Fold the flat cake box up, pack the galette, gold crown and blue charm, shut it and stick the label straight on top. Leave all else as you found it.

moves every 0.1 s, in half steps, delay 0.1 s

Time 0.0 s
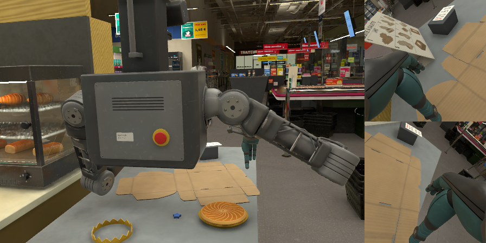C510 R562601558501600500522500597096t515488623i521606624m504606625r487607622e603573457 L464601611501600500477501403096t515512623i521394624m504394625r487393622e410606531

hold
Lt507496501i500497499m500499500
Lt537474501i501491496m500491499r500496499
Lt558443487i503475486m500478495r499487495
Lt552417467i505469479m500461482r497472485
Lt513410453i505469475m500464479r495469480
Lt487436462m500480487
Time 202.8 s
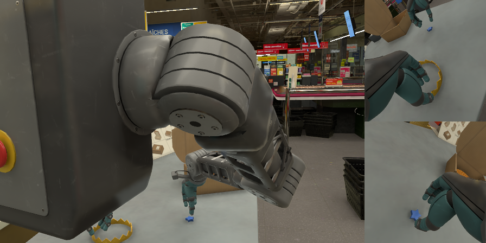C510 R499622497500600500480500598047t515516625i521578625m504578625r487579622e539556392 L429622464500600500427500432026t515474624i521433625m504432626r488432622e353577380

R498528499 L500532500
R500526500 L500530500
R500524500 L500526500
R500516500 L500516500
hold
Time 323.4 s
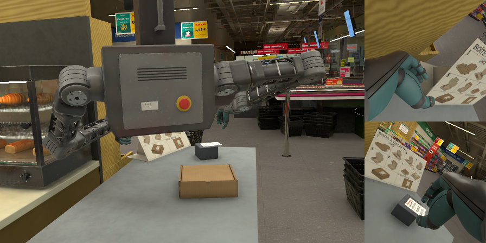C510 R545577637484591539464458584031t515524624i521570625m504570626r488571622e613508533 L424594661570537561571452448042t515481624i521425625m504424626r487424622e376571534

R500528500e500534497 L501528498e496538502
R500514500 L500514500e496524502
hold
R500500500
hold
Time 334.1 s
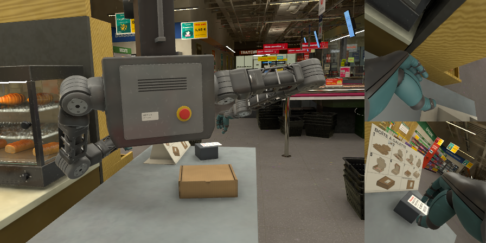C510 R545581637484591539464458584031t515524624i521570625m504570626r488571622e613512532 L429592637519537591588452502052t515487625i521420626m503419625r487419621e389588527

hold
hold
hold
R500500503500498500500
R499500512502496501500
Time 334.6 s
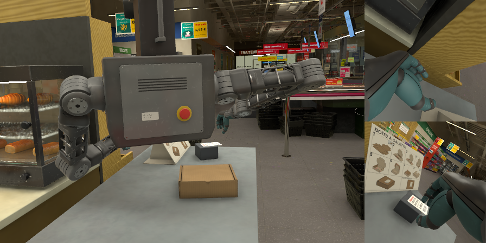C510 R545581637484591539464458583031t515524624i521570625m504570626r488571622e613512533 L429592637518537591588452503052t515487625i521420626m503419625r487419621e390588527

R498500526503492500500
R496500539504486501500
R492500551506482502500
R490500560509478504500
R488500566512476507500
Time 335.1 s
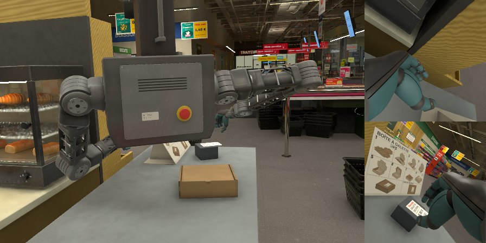C510 R544581646478589540455455577031t515524624i521570625m504570626r488571622e612514539 L429591637517537591588452503052t515487625i521420626m503419625r487419621e390588527

R490498570513476510500
R492498571515476514500
R497500568516478515500
R502500564518482519500e479556544 Le502500501
R515508556520486520500e478562536
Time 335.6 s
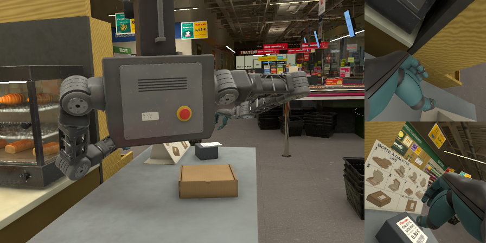C510 R541581666458579545446438557031t515524624i521570625m504570626r488571622e607526555 L429591637517537591588452503052t515487625i521420626m503419625r487419621e390588527

R529518549521488523500e478566526
R537518537519492522500e478566519
R544520525518498519500e481560508
R550528513517502518500e484556505
R550528507514502515500e484548501
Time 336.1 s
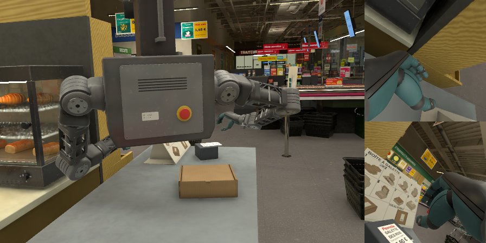C510 R550585675443562554455422543031t515524624i521570625m504570626r488571622e603540559 L429591637518537591588452503052t515487625i521420626m503419625r487419621e390588527

R544526501510504513500e488540496
R534520498508504509500e492530494
R522514497
R510506500502502501500
hold
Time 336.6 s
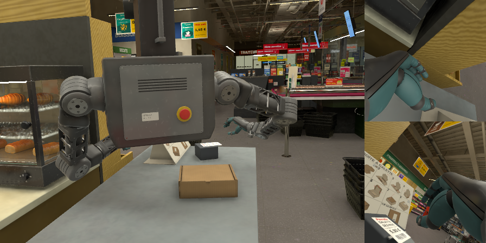C510 R559590675440553559462415537031t515524624i521570625m504570626r488571622e600549559 L429592637518537591588452503052t515487625i521420626m503419625r487419621e390588527

R497502500500500500500
R498502499
hold
R496530505
R489572512
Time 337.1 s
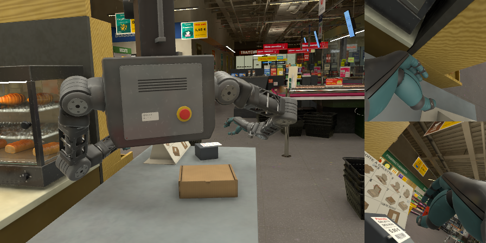C510 R559590675440553560462415537031t515524624i521570625m504570626r488571622e600549559 L429591637518537591588452503052t515487625i521420626m503419625r487419621e390588527

R484570511
hold
R502504501
hold
hold
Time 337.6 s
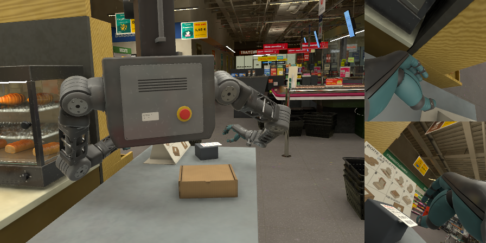C510 R557601676440553560462415537031t515524624i521570625m504570626r488571622e594557562 L429591637518537591588452503052t515487625i521420626m503419625r487419621e390588527

hold
hold
R500498500
hold
hold
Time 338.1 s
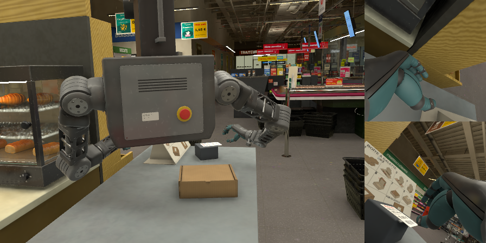C510 R557601676440553560462415537031t515524624i521570625m504570626r488571622e594557562 L429591637518537591588452503052t515487625i521420626m503419625r487419621e390588527

hold
R497536508
R494566515
R483562520500498500500
R481536523
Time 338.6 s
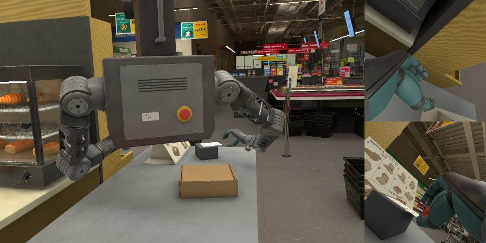C510 R556610678439553559462415537031t515524624i521570625m504570626r488571622e589562565 L429592637517537591588452503052t515487625i521420626m503419625r487419621e390588527

R479518525
R478506523
R476502522
R479502522
R485500514
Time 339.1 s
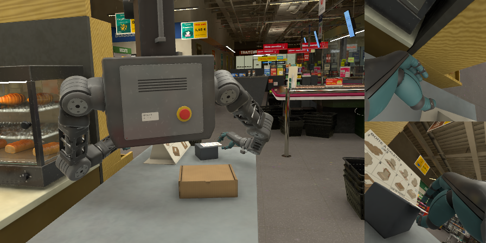C510 R550613685439553559462415537031t515524624i521570625m504570626r488571622e579566573 L429591637517537591588452503052t515487625i521420626m503419625r487419621e390588527

R494500505
hold
L500500500
hold
hold
R503500500
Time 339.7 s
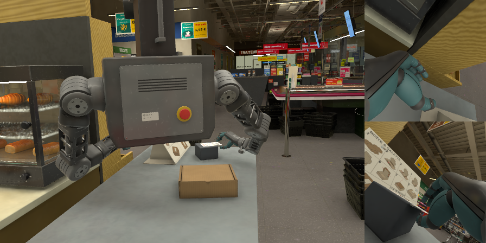C510 R549613686439553559462415537031t515524624i521570625m504570626r488571622e576566575 L429591637518537591588452503052t515487625i521420626m503419625r487419621e390588527

hold
R502500501
hold
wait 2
Rt500504500i500497500m500494499r500495500
hold
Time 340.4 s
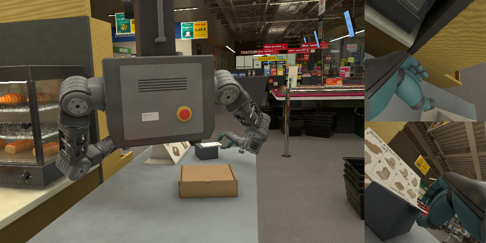C510 R549613686439553559462415537031t515524624i521570625m504570626r488571622e576566575 L429591637518537591588452503052t515487625i521420626m503419625r487419621e390588527

Ri500497500m500494499r500494500
Rt500503500i500497500m500495500r500494500
Rt500503500i500497500m500496500r500494500
Ri500497500m500496500r500494500
Rt500503500i500497500m500495500r500494500
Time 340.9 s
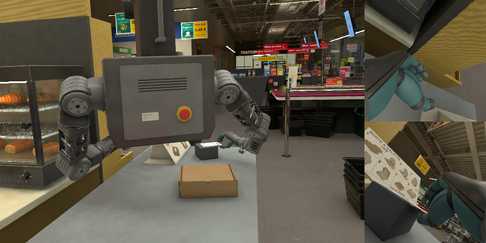C510 R549613686439553559462415537020t515528624i521566625m504561625r488562622e576566575 L429591637518537591588452503052t515487625i521420626m503419625r487419621e390588527

Rt500503500i500497500r500494500
Rt500503500i500496500m500496500r500494500
Rt500504500i500496500m500495500r500494500
Ri500496500m500495500
Rt499504500i500496500m500495500
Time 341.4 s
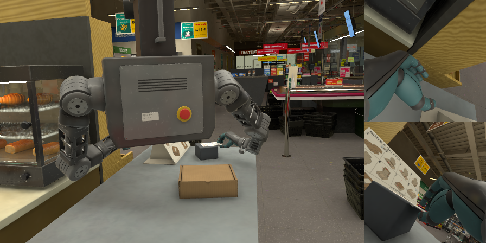C510 R549613686439553559462415537009t516533624i521560625m504554625r488552622e576566575 L429591637518537591588452503052t515487625i521420626m503419625r487419621e390588527

Rt499504500i500496500
Rt500504500i500496500m500499500
Rt500504500i500496500
Rt500504500i500496500
Rt500504500i500495500
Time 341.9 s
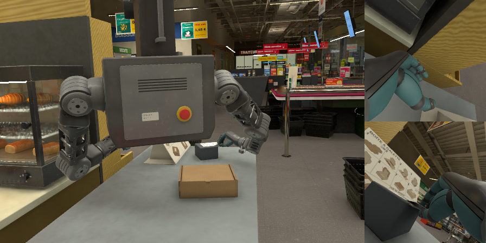C510 R549613686439553559462415537000t515538624i521555625m504552626r488551622e576566575 L429591637518537591588452503052t515487625i521420626m503419625r487419621e390588527

Rt500503500i500499500r500498500
Rt501505498i500497498m500497498r500496500
Rt501509496i500495497m500496498
Rt501511496i499493497
hold
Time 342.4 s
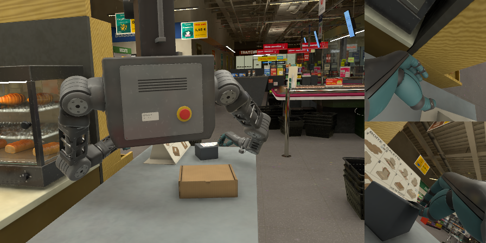C510 R549613686439553559462415537000t515540624i521554625m504551625r488548622e576566575 L429591637518537591588452503052t515487625i521420626m503419625r487419621e390588527

hold
Rt501509497
Ri500492497
hold
hold
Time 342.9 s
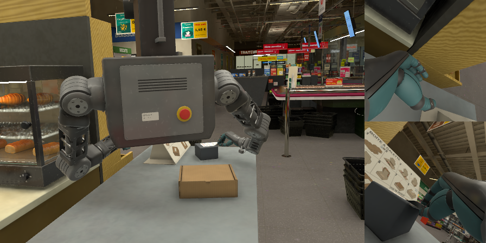C510 R549613686439553559462415537000t515541624i521554625m503551625r488547622e576566575 L429591637518537591588452503052t515487625i521420626m503419625r487419621e390588527

hold
hold
hold
R498490499
R498480499
R497474498
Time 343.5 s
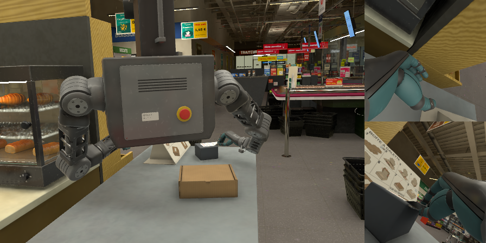C510 R549612686440553559462415537000t515541624i521554625m503551625r488547622e577566575 L429591637518537591588452503052t515487625i521420626m503419625r487419621e390588527

R497472498
R497472498
R497470498
R496468499
R494468498
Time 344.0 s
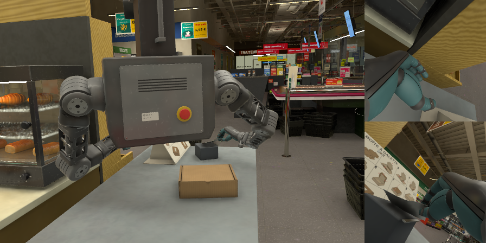C510 R548604686440553559462415537000t515541624i521553625m503551625r488547622e585562571 L429591637518537591588452503052t515487625i521420626m503419625r487419621e390588527

R494466498
R496464499
R500460500
R504454501
R510446503
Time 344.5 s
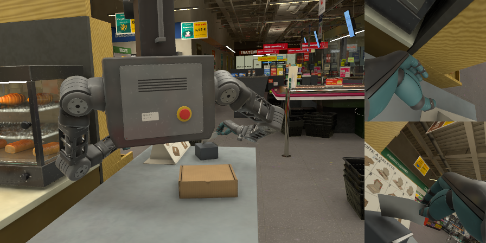C510 R547595685439553559462415537000t515541624i521553625m503551625r488547622e589558568 L429591637518537591588452503052t515487625i521420626m503419625r487419621e390588527

R515446504
R510464503
Rt500508497i499494498m501496498
hold
hold
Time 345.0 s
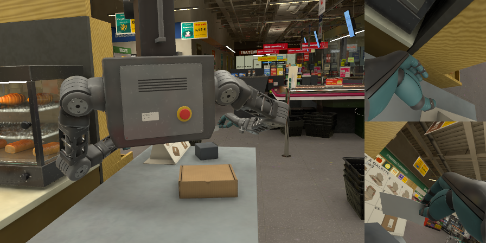C510 R549586686439553559462415537000t515541624i521553625m504551625r488547622e593553567 L429591637518537591588452503052t515487625i521420626m503419625r487419621e390588527

hold
Re497508498
Re492520494
Re490528490
R498500499e489532492
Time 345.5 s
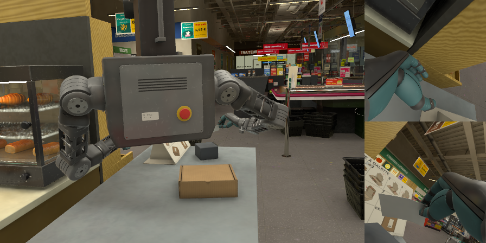C510 R549586686439553559462415537000t515541624i520553625m504551625r488547622e592557566 L429591637518537591588452503052t515487625i521420626m503419625r487419621e390588527

Re486532492
Re484532491
Re484530495
Re481530496
Re478530496
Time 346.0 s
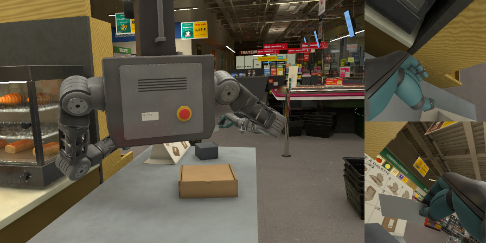C510 R549586686439553559462415537000t515541624i520553625m504551625r488547622e588565564 L429591637518537591588452503052t515487625i521420626m503419625r487419621e390588527

Re476532495
R497500498500510500500
R492500494500526500500e503532455
R490500493500536500500
R489500492500538500500
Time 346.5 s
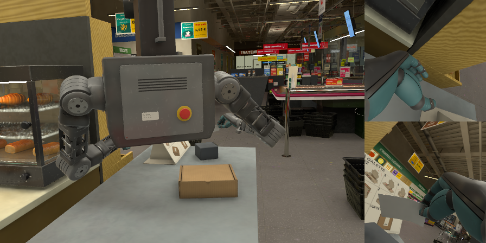C510 R549586685450553568468415543000t515541624i520553625m504551625r488547622e586573556 L429591637518537591588452503052t515487625i521420626m503419625r487419621e390588527

R489496492500540500500
R489496492500540500500
R489498492500538500500
R488500493500538500500
R488498496500540500500
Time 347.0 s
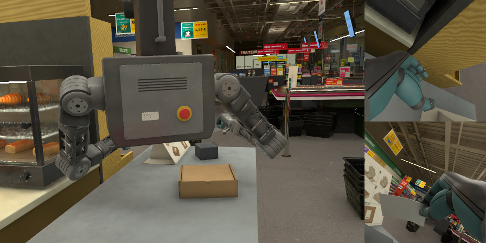C510 R547585684477553581485415551000t515541624i520553625m504551625r488547622e581582545 L429591637518537591588452503052t515487625i521420626m503419625r487419621e390588527

R486498495500540500500
R486496495500540500500
R486496495500538500500e423546490
R488496496500538500500e414542496
R488498496501540498500e404538498
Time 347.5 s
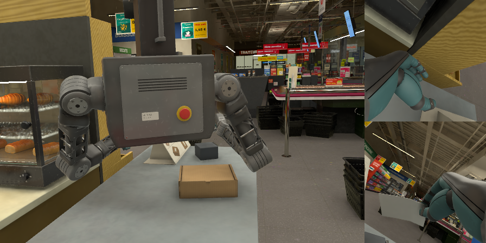C510 R545584682507553584505415553000t515541624i520553625m504551625r488547622e563594542 L429592637517537591588452503052t515487625i521420626m503419625r487419621e390588527

R485498496501540498500
R485500496500538500500e413520510
R488498499500538500500e438508519
R490496497500538500500e466498529
R488496499500540500500e481490538
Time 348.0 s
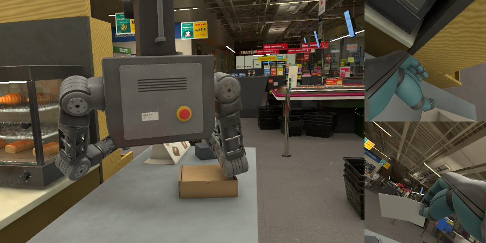C510 R543584681536553577523415548000t515541624i520553625m504551625r488547622e544598546 L429591637517537591588452503052t515487625i521420626m503419625r487419621e390588527

R488498499498540499500e487486548
R488498499498540499500e477484548
R490498497500538500500e473482550
R488498499500538500500e477476555
R490498500498540499500e479470562
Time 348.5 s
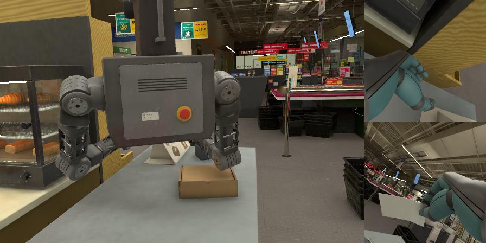C510 R541583680559553561537415538000t515541624i520553625m504551625r488547622e540595556 L429591637517537591588452503052t515487625i521420626m503419625r487419621e390588527

R493498500498540499500e478464563
R491498498499538502500e475460564
R494498498499528502500e481468548
R497498500500514500500
hold
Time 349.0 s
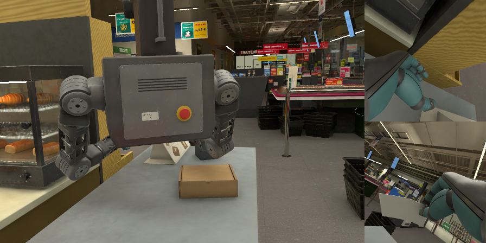C510 R539582679575553540547415525000t515541624i520553625m504551625r488547622e534586572 L429591638517537591588452503052t515487625i521420626m503419625r487419621e390588527

hold
hold
B498502500
B492505500
Rt499508497 B484509500
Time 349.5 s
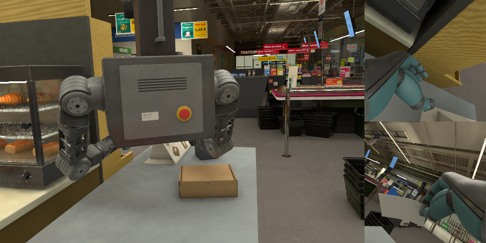C510 R539582679575553540547415524000t515541624i520553625m504551625r488547622e534585572 L429591637518537591588452503052t515487625i521420626m503419625r487419621e389588527

B476513500
B469517500
B462522500
B456525499
B451528499
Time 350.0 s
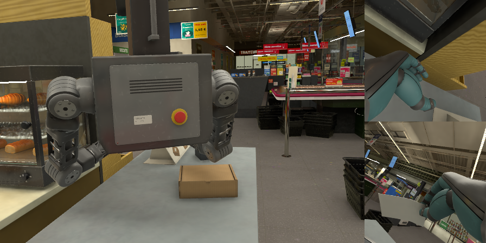C510 R535582661575553540547415524000t515541624i520553625m504551625r488547622e530585557 L425591620518537591588452503052t515487625i521420626m503419625r487419621e386588512

B446530500
B442532500
B440534500
B439535499
B439534499
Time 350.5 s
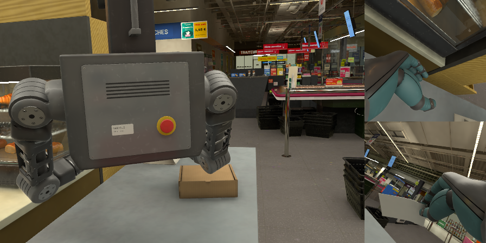C510 R527582623575553540547415524000t515541624i520553625m504551625r488547622e521585517 L416591582518537591588452502052t515487625i521420626m503419625r487419621e377588472

B439534499
B441533500
B443532500
B447530500
B451527499
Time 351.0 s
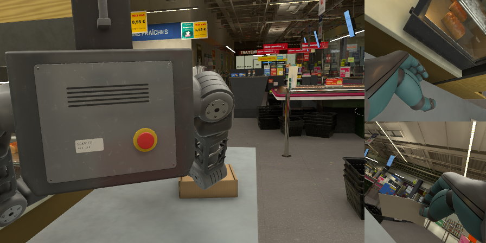C510 R520582591575553539547415524000t515541624i520553625m504551625r488547622e515585488 L409592550518538591588452502052t515487625i521420626m503419625r487419621e370588444

B457524499
B463521500
B469517500
B477513500
B485509500
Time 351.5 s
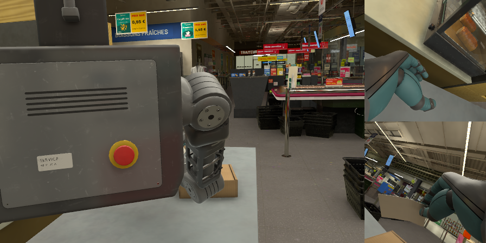C510 R515583568575553539547415524000t515541624i520553625m504551625r488547622e509585463 L404592527518538591588452502052t515487625i521420626m503419625r487419621e365588419

B493504500
hold
hold
hold
hold
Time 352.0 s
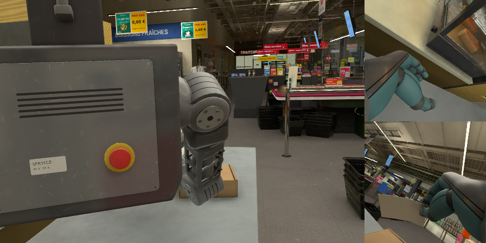C510 R514582566575553539547415524000t515541624i520553625m504551625r488547622e508585459 L403591525518537591588452502052t515487625i521420626m503419625r487419621e364588415

hold
hold
R537516480500502500500
R566532462
R561538461500502500500
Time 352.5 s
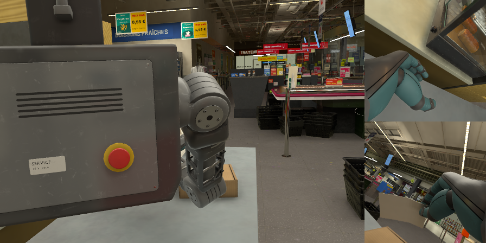C510 R519585563575553539547415524000t515541624i520553625m504551625r488547622e510586457 L403591525518537591588453502052t515487625i521420626m503419625r487419621e364588415

R533534475500502500500
R504530488
R490528493
R485526494
R482524494
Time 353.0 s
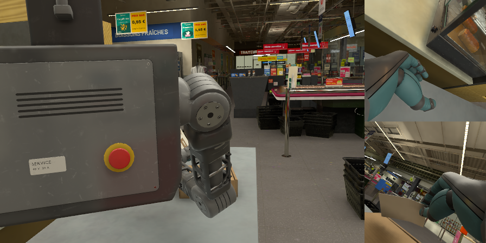C510 R523594557576553538547415524000t515541624i520553625m504551625r488547622e515591450 L403591524518537591588452502052t515487625i521420626m503419625r487419621e364588415

R479522495
R479522495
R479522495
R481524496
R484524495
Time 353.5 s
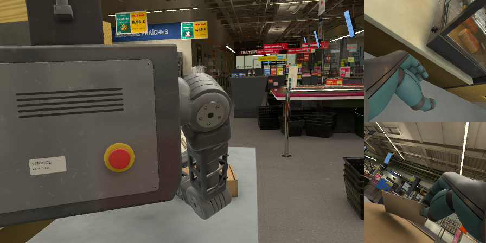C510 R518600556576553538547415523000t515541624i520553625m504551625r488547622e511591450 L403591524518537591588452502052t515487625i521420626m503419625r487419621e364588415

R485526496
R485528496
R486528495
R488528496
R490528497
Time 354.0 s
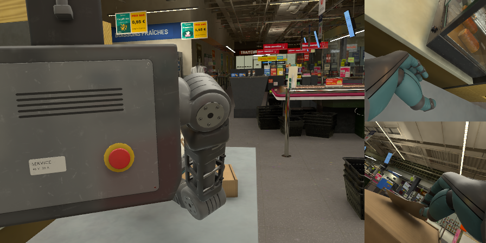C510 R514607555576553538547415523000t515541624i520553625m504551625r488547622e508591450 L403591524518537591588452502052t515487625i521420626m503419625r487419621e364588415

R494518498
hold
hold
hold
hold
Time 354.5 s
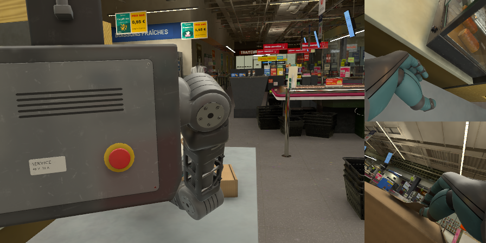C510 R513609555576553538547415523000t515541624i520553625m504551625r488547622e507591450 L403591524518537591588452502052t515487625i521420626m503419625r487419621e364588415

R505496504492500514500t500506498i500496498
R509492504485500526500t500502499i500499499m500499499
R511488506483500532500t500499500i500501500m500501500r500501500e516500499
R511490506482500534500t500497500i500503500m500504500r500504500e521496508
R511492508482500534500t500495500i500505500m500506500r500506500e516494509
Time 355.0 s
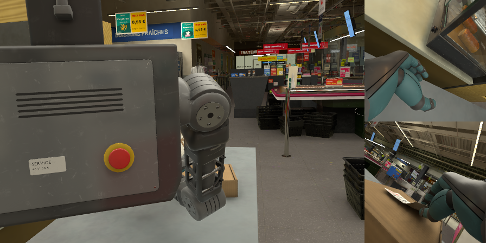C510 R515608555562572531565431532000t515540624i520554625m504552625r488548622e509591450 L403591524518537591588452502052t515487625i521420626m503419625r487419621e364588415

R511494508482500534500t500489500i500509500m500511500r500513500e505496506
R511496506483500532500t500488500e510492510
R509498504483500532500t500489500r500507499e516490515
R511500506483500532500t500493500r500506500e511490516
R509502504482500534500
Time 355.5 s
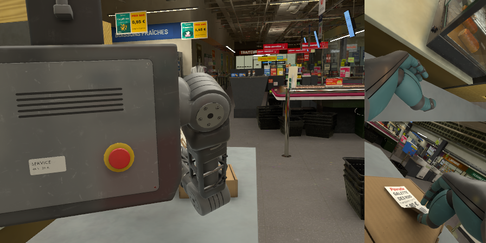C510 R517609556536591518582459541022t515526624i521563625m504563625r488561621e512589453 L403591524518537591588452502052t515487625i521420626m503419625r487419621e364588415

R508502503482500534500t501498501
R508502503481500533500t501500501
R508502503482500531500t501501501
R508502506483500532500t500503500
R506506505482500534500t500503500
